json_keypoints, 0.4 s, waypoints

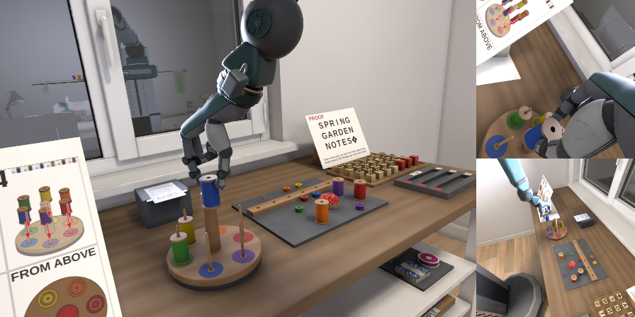R 498 288 180, 1 0 -100, 85 53 0, 13, tips 15 28 124, 15 67 125, 7 44 63. Base. Camera 97 427 323, 87 -42 -26, -45 -89 -9
{"arm": {"points": [497.8, 287.9, 299.6, 484.4, 278.9, 179.5, 512.5, 296.5, 179.7], "thumb": [15.0, 27.6, 124.4], "index": [14.7, 67.2, 125.1], "middle": [6.7, 44.4, 63.3]}, "base": [0.0, 0.0, 0.000]}

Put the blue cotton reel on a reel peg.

{"arm": {"points": [494.9, 305.7, 295.2, 486.3, 300.3, 175.2, 503.0, 311.4, 175.2], "thumb": [15.9, 38.4, 121.7], "index": [16.1, 56.5, 122.3], "middle": [6.7, 44.4, 63.2]}}
